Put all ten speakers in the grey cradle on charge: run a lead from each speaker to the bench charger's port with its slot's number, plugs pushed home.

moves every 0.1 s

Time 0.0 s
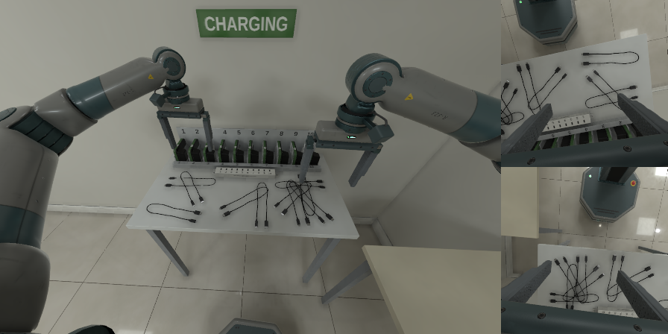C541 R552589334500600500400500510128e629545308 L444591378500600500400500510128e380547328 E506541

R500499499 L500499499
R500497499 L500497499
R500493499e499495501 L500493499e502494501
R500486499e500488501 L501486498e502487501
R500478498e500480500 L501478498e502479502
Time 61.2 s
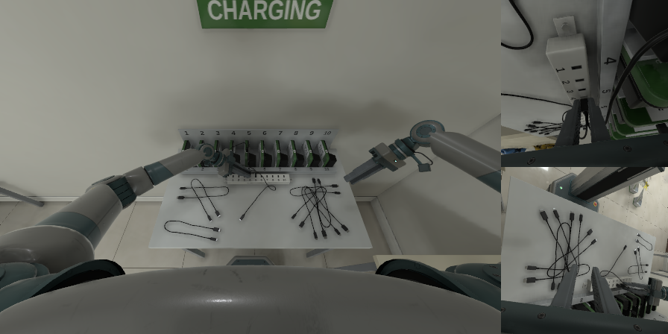C556 R595649334445582484417444499028e658578265 L495689365571570502499499600015e392619303 E500556

L499509499
L499510498
L499510498
hold
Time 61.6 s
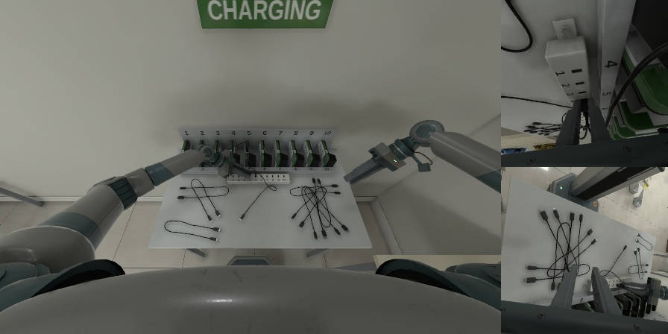C556 R595649334445582484417444499028e658578265 L495690365571570502499499600015e392620303 E500556

hold
L499503499500500501500
L499500499500500500513
L499499499
hold
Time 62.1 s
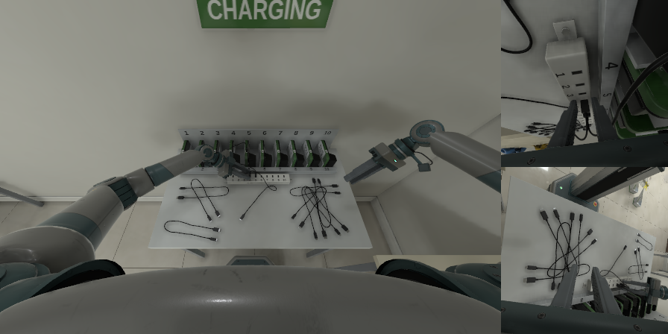C556 R595649334445582484417444499028e658578265 L495690365572570501499499600028e392620302 E500556

hold
L498498498
L496496498
L492492499
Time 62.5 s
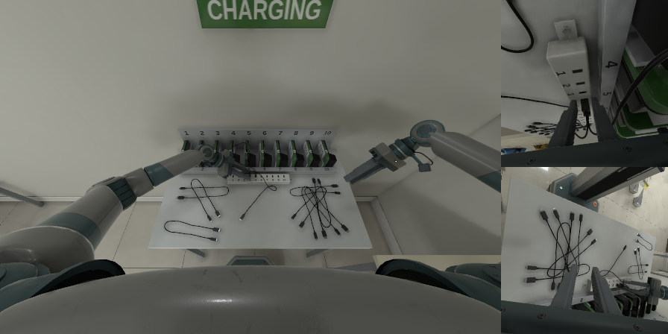C556 R595649334445582484417444499028e658578265 L495690365571570502499499600028e392620302 E500556

L483483499
L474474499e477484499
L464465498499500500500e468477498
L459459497498500501500
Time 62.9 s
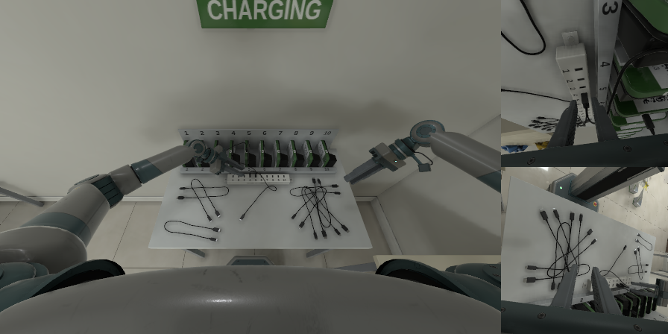C556 R595649334445582484417444499028e658578265 L486681364571570502498499600028e384615301 E500556

L460458492493499505500
L467461487488497509500
L479469478482495515500
L489477470477493520497
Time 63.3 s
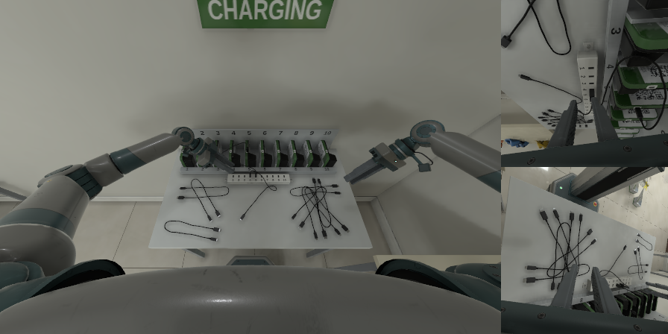C556 R595649334445582484417444499028e659578265 L476668360563578494493514599028e375605302 E500556

L499484463475491524500
L504490459474490527500
L508495457476489529500
L509498457477488530500
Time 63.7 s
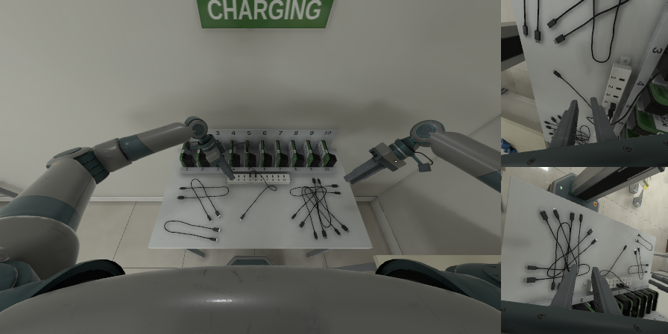C556 R595649334445582484417444499028e658578265 L477665346539589475473537589025e380598312 E500556

L510500457479488531500
L510501457481488532500e551493533
L511503457483488534500
L511504458485488535500
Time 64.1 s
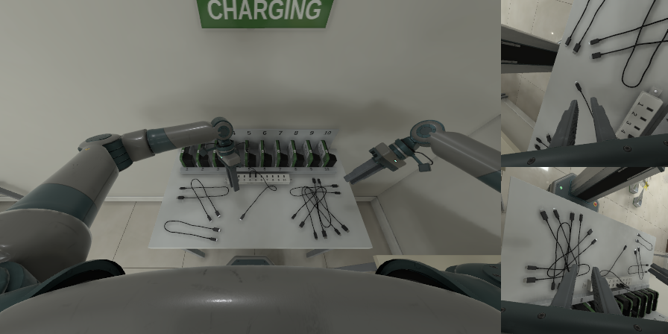C556 R595649334445582484417444499028e658578265 L481666331509590458445540573025e395595323 E500556

L512507458488488535500
L512509460490489536500
L511515462492490535500e569505514
L510522467494491534500e569503511
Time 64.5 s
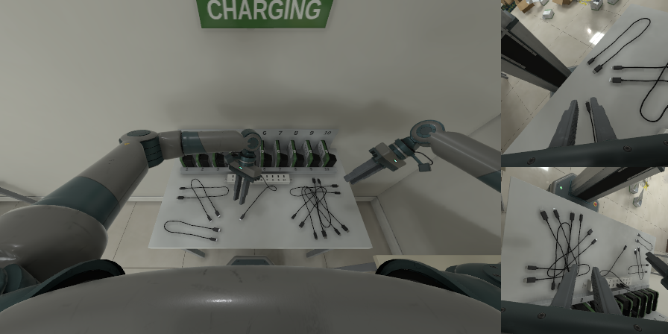C556 R595649334445582484417444499028e658578265 L485670318479581446423520560025e417597329 E500556

L507532475496493529500e562509503
L505540482498495522500e554518495
L502544489499497514500
L500542494500498507500
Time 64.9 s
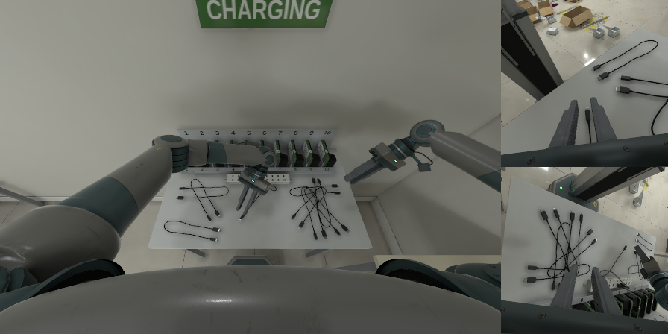C556 R594649334445582484417444499028e658578265 L487684312463571441416502555025e436602329 E500556

L499531497
L499520498
L499510499
hold
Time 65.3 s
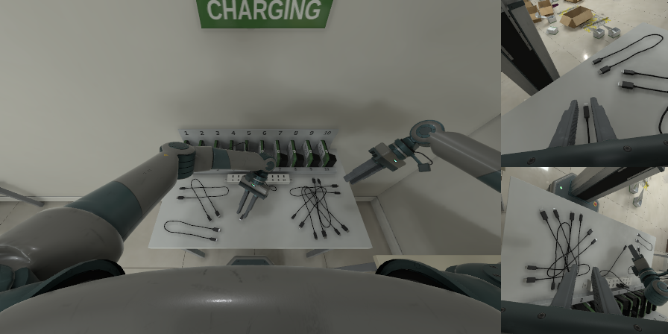C556 R595649334445582484417444499028e658578265 L487691312462571440416501554025e440607327 E500556

hold
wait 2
L499502499
L499506500
L500512500500501501500
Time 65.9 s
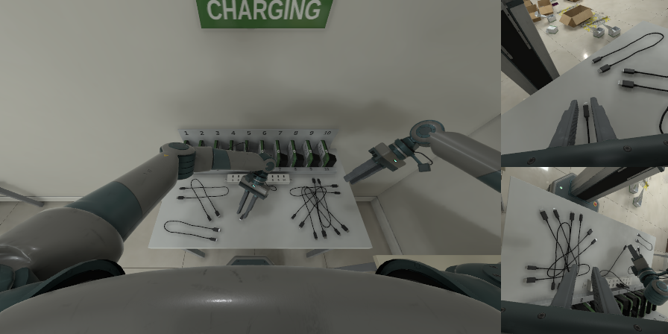C556 R595649334445582484417444499028e658578265 L487692312462571441416501554025e440607326 E500556

L500516500
L500516499
L499514499
L499509499
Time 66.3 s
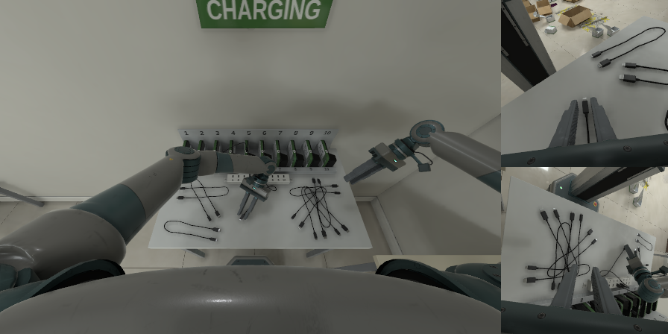C556 R595649334445582484417444499028e658578265 L487697312461571441416500555025e443610324 E500556

L499506499
hold
hold
hold
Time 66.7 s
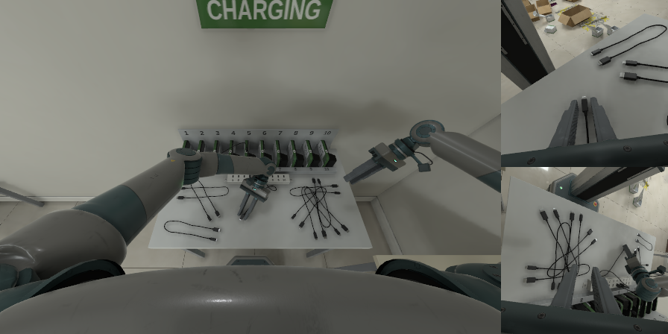C556 R595649334445582484417444499028e658578265 L488699312461571441416500555025e444611324 E500556

L499500499501500500475
hold
hold
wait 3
L499496499
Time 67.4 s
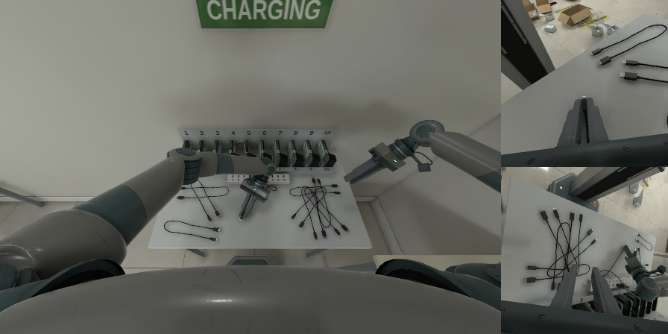C556 R595649334445582484417444499028e658578265 L488699312461571441416500555011e444611324 E500556

L499490500
L500477501501501496500
L499463502501502492500e476479514
L498447506501504485500e460469519
